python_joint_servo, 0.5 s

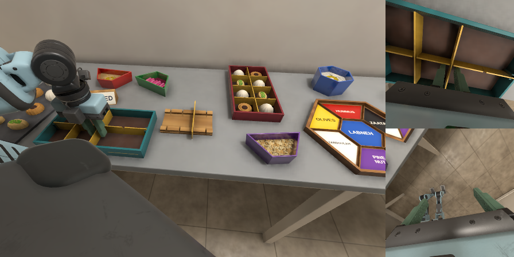R joints 157 65 -90 110 -62 115 -129, 396 -345 274, 0 0 -100, 0 -100 0, 110. L joints -37 75 71 132 88 -97 58, 304 463 29, 0 0 -100, 50 -86 0, 22. Torso joints 365. Base. Camera 193 46 405, 55 39 -74, 58 -81 0
right.servo_j([2.746, 1.134, -1.571, 1.916, -1.080, 2.010, -2.247])
right.gripper.move(0.110)
left.servo_j([-0.640, 1.305, 1.237, 2.312, 1.534, -1.685, 1.019])
left.gripper.move(0.022)
torso.move(0.365)
base.move(0.000, 0.000, 0.000)

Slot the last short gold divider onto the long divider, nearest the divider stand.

left.servo_j([-0.609, 1.311, 1.275, 2.310, 1.577, -1.740, 1.024])
